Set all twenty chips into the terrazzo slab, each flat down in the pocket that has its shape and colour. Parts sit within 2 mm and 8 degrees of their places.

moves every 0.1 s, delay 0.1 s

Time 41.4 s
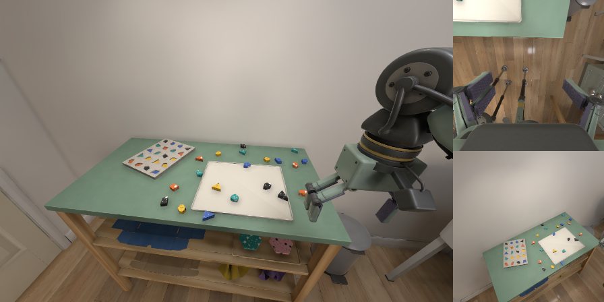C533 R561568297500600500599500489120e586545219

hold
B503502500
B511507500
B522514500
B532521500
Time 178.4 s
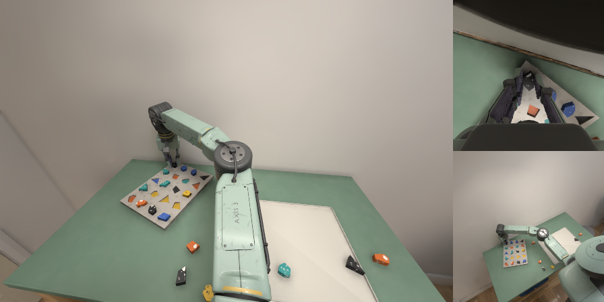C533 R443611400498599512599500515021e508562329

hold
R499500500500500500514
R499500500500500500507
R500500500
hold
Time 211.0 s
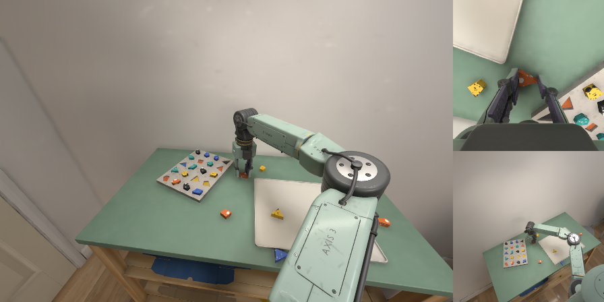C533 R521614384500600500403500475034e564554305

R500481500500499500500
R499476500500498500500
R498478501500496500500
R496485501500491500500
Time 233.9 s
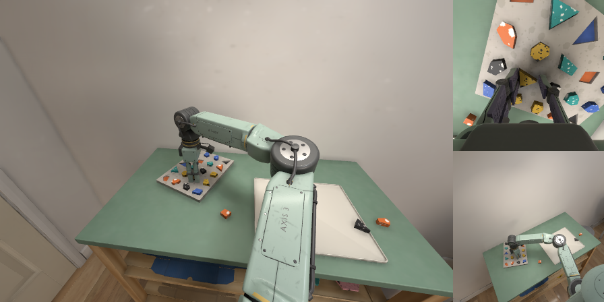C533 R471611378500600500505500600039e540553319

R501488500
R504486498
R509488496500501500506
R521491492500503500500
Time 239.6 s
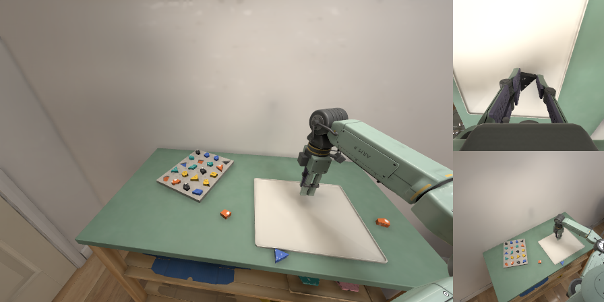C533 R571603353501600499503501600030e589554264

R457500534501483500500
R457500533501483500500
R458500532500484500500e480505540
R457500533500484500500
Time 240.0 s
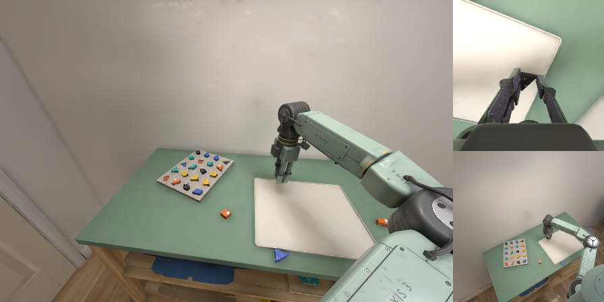C533 R552603368500600500478500597030e582554281

R456501534501484500500
R457500533501484500500
R457500533501483500500
R457500533501483500500
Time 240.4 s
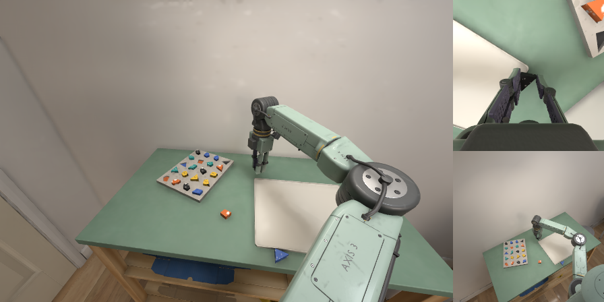C533 R533603382500600499454501589030e570556299

R456500533501483500500
R457500533501484500500
R459503532501484500500
R462506530501484500500
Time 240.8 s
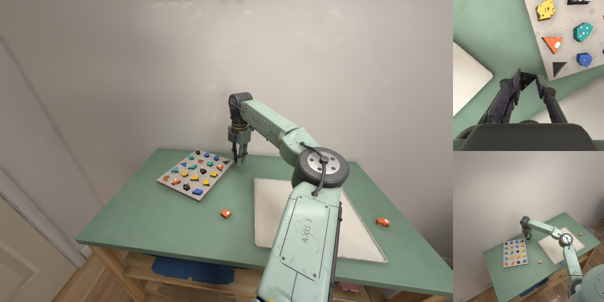C533 R514603397500600499433501575030e553557314

R469510525501487500500
R478513518501491500500
R489511510501495500500
R497507504501498500500
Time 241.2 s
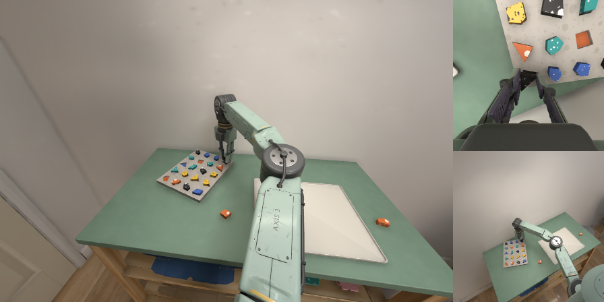C533 R502608406500600499421501562030e536560323

hold
R501501500
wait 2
R500501500
R501502500
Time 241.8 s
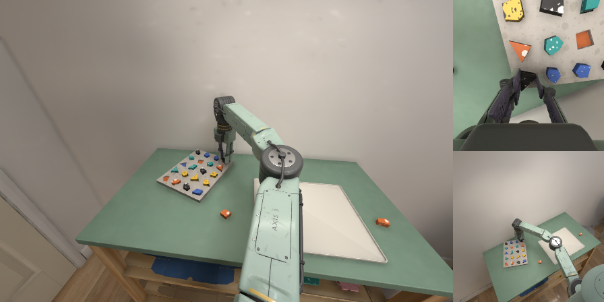C533 R502609406500600500421500561030e536561324

R501504500
R500504500
R500504500
R500504500
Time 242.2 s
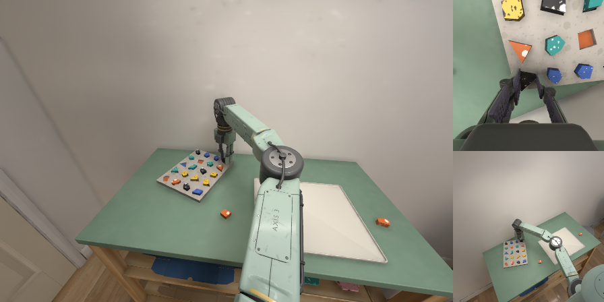C533 R502611406500600500421500561030e536562324

R500503500
hold
hold
R500500500500500500514
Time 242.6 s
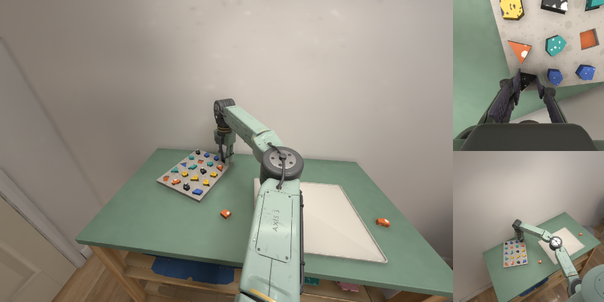C533 R502612406500600500421500561030e536563324

R500500500500500500507
hold
hold
hold
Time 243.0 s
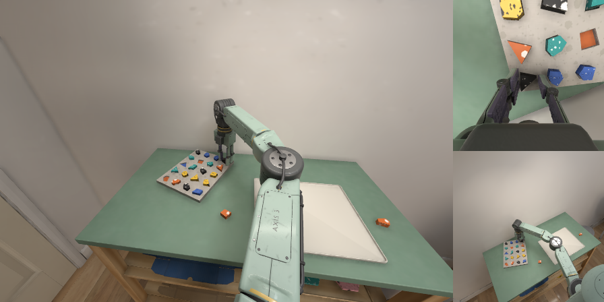C533 R502612406500600500421500561037e536563324

hold
R500494500
R501489500
R504486498
R509488495500500500509
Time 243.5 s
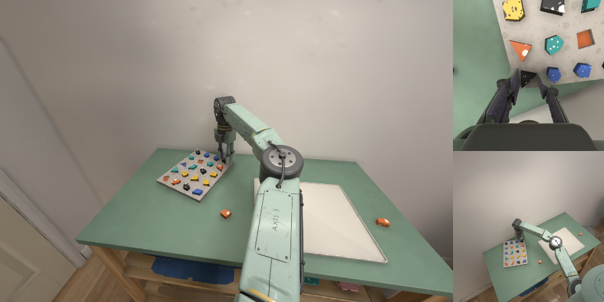C533 R502609406500600500421500561037e536562324

R519492488
R530494481500499500500
R540497475
R546499471
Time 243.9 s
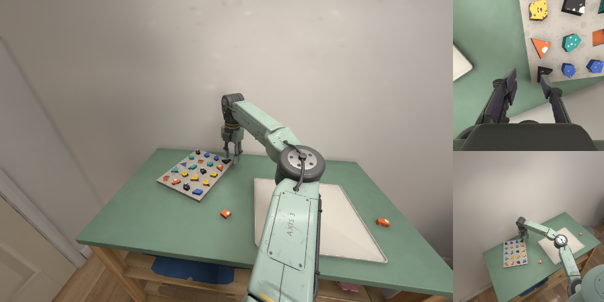C533 R512605400500600500420500560046e545559319

R547500471
R548500471499499500500
R548500471
R547500471e533504467
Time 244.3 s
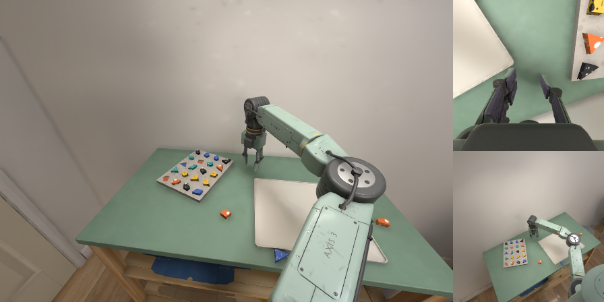C533 R533605387501600501420500560046e564558306

R547500471
R547501471499499500500
R548500470
R548500470
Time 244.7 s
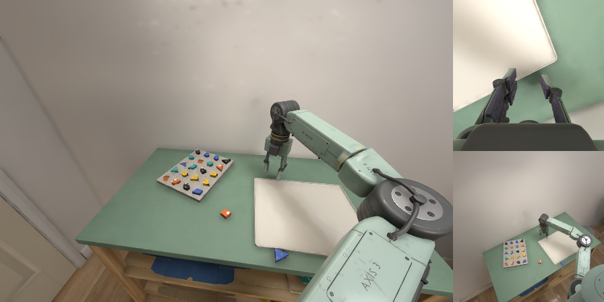C533 R554605374500600500419500559046e578559291

R547500471
R547500471499499500500
R547500471
R547500471
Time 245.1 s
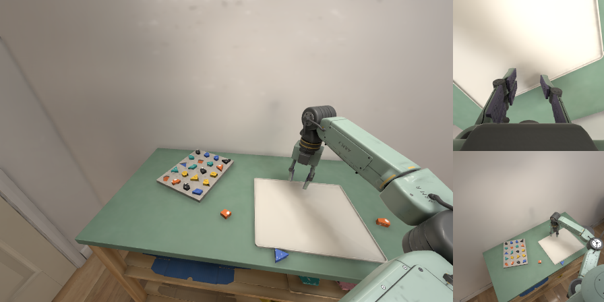C533 R575605361500600500419500558046e587559275

R547500471500500500500
R548500471500499500500
R548500471
R547500471
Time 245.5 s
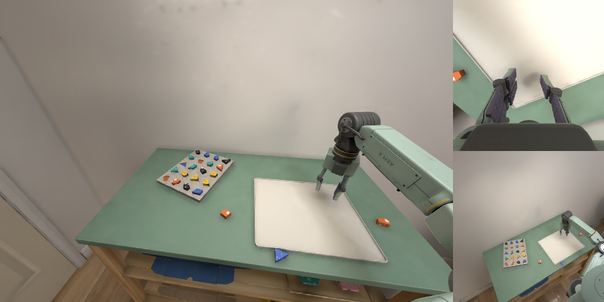C533 R596605349500600500418500557046e591561261

R547500470
R548500470
R546502472500499499500
R544505473
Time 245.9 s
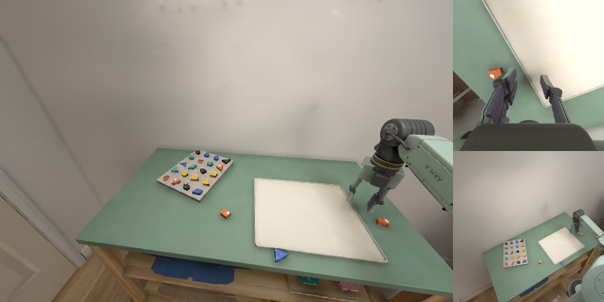C533 R616605336500600500418500557046e593561251

R533508479
R524510485
R512509493
R505506498
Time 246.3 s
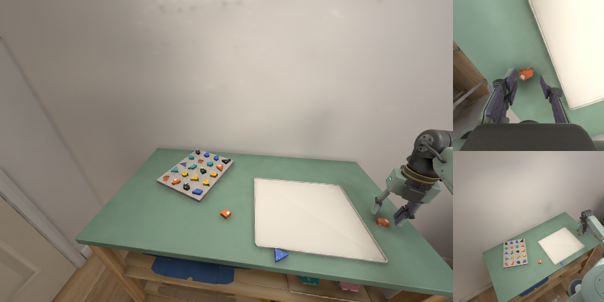C533 R630608327500600500418500557046e594563246

R501502500
hold
hold
hold
R500505500
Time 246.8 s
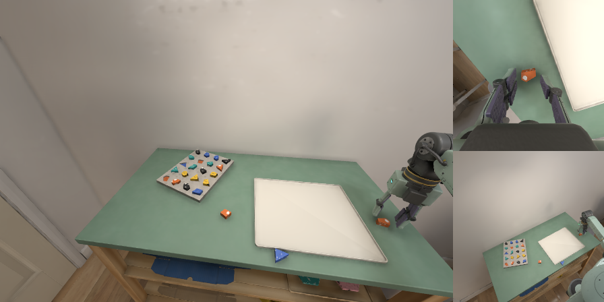C533 R630609327501600500418500557046e594564245

R500509500
R500511500
R500509500500501501478e501508499
R500506500e501507500
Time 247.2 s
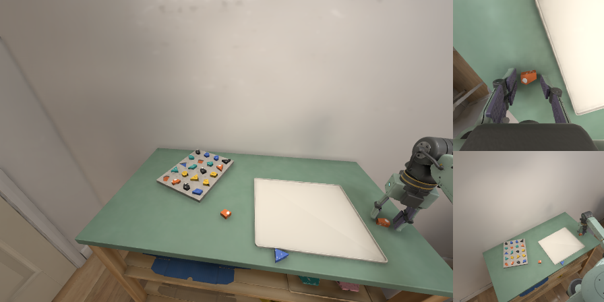C533 R630613327500600500418500557046e595565245

R500503500
hold
hold
R500491500
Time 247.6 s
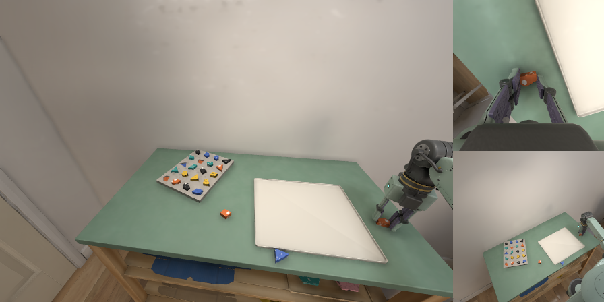C533 R630614327500600500418500557030e595567245

R499481500500499500493
R495476501500498499504
R490478503500497500500
R479485506499493500500
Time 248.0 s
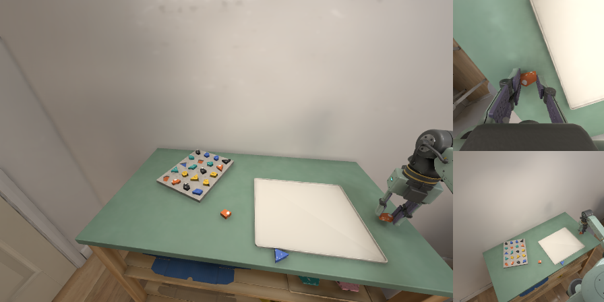C533 R629606328501600500417500556030e594564246

R466491509499489500500e496484497
R456496511500487500500e497485497
R450498513500486501500
R447500515500485501500
